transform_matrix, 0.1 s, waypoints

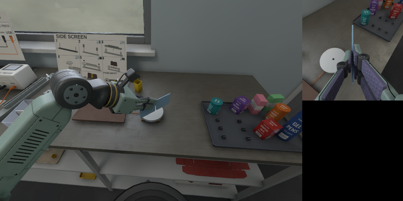R 562 5 186, 44 -66 -61, -83 -56 0, 2. Base. Head 0 44. Camera 238 0 509, 72 0 -69, 0 -100 0
matrix: 0.341 -0.830 0.442 0.562 -0.505 -0.558 -0.659 0.005 0.793 0.002 -0.609 0.186; gripper: 0.002
base: 0.000 0.000 0.000
head: 0.001 0.766

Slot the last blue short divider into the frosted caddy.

matrix: 0.448 -0.687 0.573 0.582 -0.420 -0.727 -0.543 0.112 0.789 0.002 -0.614 0.184; gripper: 0.000
base: 0.000 0.001 0.000
head: 0.005 0.766
